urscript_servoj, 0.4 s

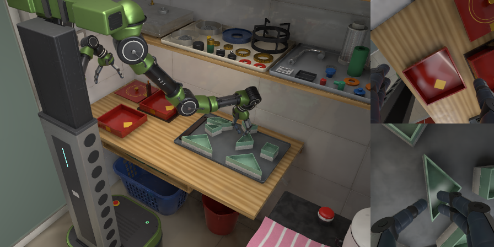R joints 36 30 60 25 -107 58, 536 -526 90, 0 -18 -98, -1 -98 18, 15, tips 0 -17 145, 12 16 147, -12 16 147. L joints 19 -15 143 32 -100 139, 362 255 252, 0 0 -100, 81 -58 0, 126, tips 0 75 145, 12 -74 147, -12 -74 147. Torso joints 723. Base. Camera -796 -1097 1183, 66 47 -59, 57 -82 -1
servoj([0.6357, 0.5266, 1.0486, 0.4369, -1.8687, 1.0088]) # right
rq_move(224) # right
set_thumb([0.000, -0.017, 0.145]) # right
set_index([0.012, 0.016, 0.147]) # right
set_middle([-0.012, 0.016, 0.147]) # right
servoj([0.3299, -0.2540, 2.4944, 0.5622, -1.7527, 2.4321]) # left
rq_move(0) # left
set_thumb([0.000, 0.075, 0.145]) # left
set_index([0.012, -0.074, 0.147]) # left
set_middle([-0.012, -0.074, 0.147]) # left
set_torso([0.723])
set_base([0.000, 0.000, 0.0000])

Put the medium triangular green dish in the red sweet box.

servoj([0.6343, 0.5415, 0.9168, 0.4249, -1.7626, 0.9590]) # right
set_index([0.012, 0.016, 0.146]) # right
set_middle([-0.012, 0.016, 0.146]) # right
set_base([0.000, 0.000, 0.0002])
